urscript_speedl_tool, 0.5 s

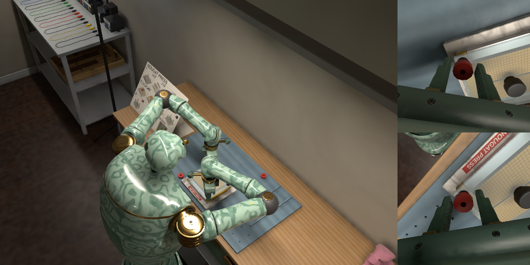R 75 1400 974, 0 100 1, -10 -1 100, 39. L 90 1400 1165, 1 100 0, 10 0 -100, 39. Base. Camera 2354, 2 71 70, 100 -2 0

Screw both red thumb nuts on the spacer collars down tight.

speedl(in_tool([-0.001, -0.001, 0.000, 0.01, 0.01, -0.80]), a=5) # right
rq_move(204) # right
speedl(in_tool([0.001, 0.001, 0.001, 0.01, 0.00, -0.80]), a=5) # left
rq_move(208) # left
set_base([0.000, 0.000, 0.000])
